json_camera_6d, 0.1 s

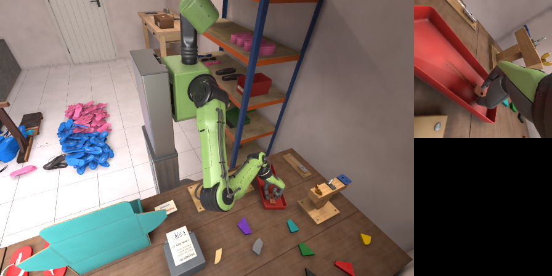R 303 277 936, -6 93 36, 100 5 3, 10, tips 15 29 124, 15 63 125, 7 45 63, -10 43 56. Base. Camera 831, 4 -75 -66
{"arm": {"position": [0.303, 0.277, 0.936], "rotation": [-0.014, -0.358, 0.934, 0.998, 0.048, 0.034], "gripper": 0.010, "thumb": [0.015, 0.029, 0.124], "index": [0.015, 0.063, 0.125], "middle": [0.007, 0.045, 0.063], "ring": [-0.010, 0.043, 0.056]}, "base": [0.000, 0.000, 0.000]}

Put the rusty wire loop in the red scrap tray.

{"arm": {"position": [0.303, 0.277, 0.936], "rotation": [-0.015, -0.358, 0.934, 0.998, 0.049, 0.035], "gripper": 0.000, "thumb": [0.015, 0.033, 0.123], "index": [0.015, 0.060, 0.124], "middle": [0.007, 0.045, 0.063], "ring": [-0.010, 0.043, 0.056]}, "base": [0.000, 0.000, 0.000]}
